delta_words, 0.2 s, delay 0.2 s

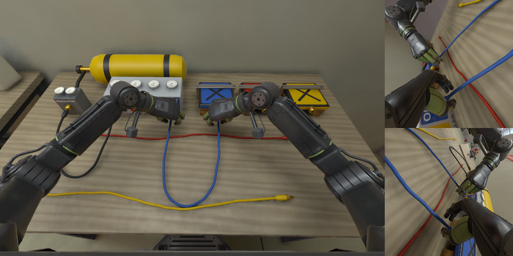R 94 521 420, 1 92 38, -100 1 -2, 23, tips 16 28 124, 24 66 125, 6 66 124, -10 40 64, -21 39 56. L -83 522 425, 0 92 38, -100 -1 1, 23, tips 15 -29 124, 24 -66 125, 7 -67 125, -10 -41 62, -21 -40 56. Base. Head 0 53. Camera 1418, 0 80 60, 100 0 0

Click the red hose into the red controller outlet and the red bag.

R right 3 up 44 away 5 tipaway 2 open 10t499495500i500506500m500504501r500500501l501500503 L up 44 away 3 tipaway 2 open 10t499506500i500495500m499496500r500500503l500500502 B500500500
